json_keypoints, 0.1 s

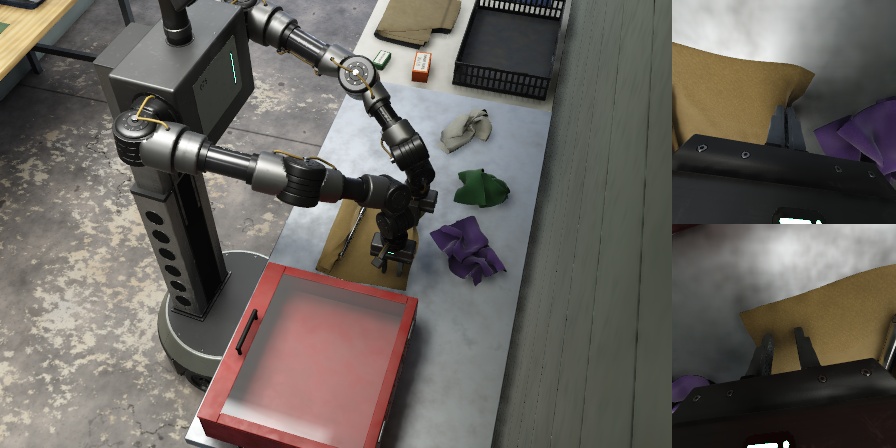R 634 -99 19, 0 0 -100, -100 -6 0, 30. L 638 91 14, 1 0 -100, 100 5 1, 2. Base. Camera 928 -1167 1545, -25 59 -77, 93 36 -3
{"right": {"points": [634.4, -99.3, 139.3, 659.0, -97.7, 19.2, 609.1, -100.7, 19.3]}, "left": {"points": [637.2, 91.5, 133.6, 649.0, 91.7, 13.6, 627.1, 90.6, 13.5]}, "base": [0.0, 0.0, 0.000]}

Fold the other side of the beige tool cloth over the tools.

{"right": {"points": [643.4, -99.3, 138.1, 668.0, -97.6, 18.0, 618.1, -100.7, 18.1]}, "left": {"points": [636.9, 91.7, 131.3, 647.9, 91.9, 11.4, 626.8, 90.8, 11.3]}}
